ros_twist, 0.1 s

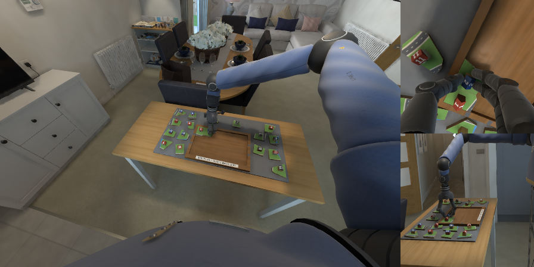R 762 -88 50, -1 1 -100, -99 -15 1, 17, tips 0 -19 177, 15 18 178, -15 22 179. Base. Camera 135 -6 765, 63 -1 -77, -2 -100 0

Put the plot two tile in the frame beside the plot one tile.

twist: {linear: {x: 0.000, y: 0.000, z: 0.011}, angular: {x: 0.00, y: 0.00, z: 0.00}}
gripper: {position: 0.024}
thumb: {thumb_x: 0.000, thumb_y: -0.020, thumb_z: 0.000}
index: {index_x: 0.000, index_y: 0.015, index_z: 0.000}
middle: {middle_x: 0.000, middle_y: 0.020, middle_z: 0.000}
cmd_vel: {linear: {x: 0.000, y: 0.000}, angular: {z: 0.00}}
